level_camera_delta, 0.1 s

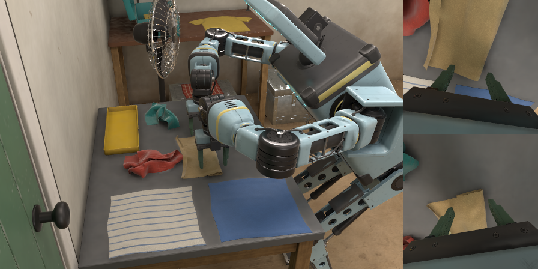R -10 756 1244, 1 100 1, 98 -1 17, 74. L 23 756 1036, 0 100 -1, 99 1 17, 69. Base. Camera 1554, -1 53 85, 100 2 0

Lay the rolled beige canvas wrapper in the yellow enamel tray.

R500511500 L501510500 B500500500
